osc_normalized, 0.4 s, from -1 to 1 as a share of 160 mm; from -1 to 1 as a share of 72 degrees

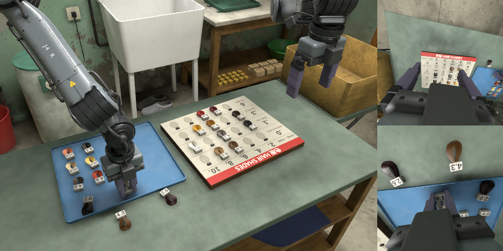R 275 -387 819, 0 0 -100, 7 -100 0, 23. L 388 62 1082, 0 0 -100, 0 -100 0, 94. Base. Camera 821 -481 1461, -70 35 -62, 45 89 1

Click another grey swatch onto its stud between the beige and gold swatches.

[-0.005, 0.037, 0.146, 0.000, 0.000, 0.000, 1.00, 0.000, 0.000, 0.000, 0.000, 0.000, 0.000, -1.00, 0.000, 0.000, 0.000]
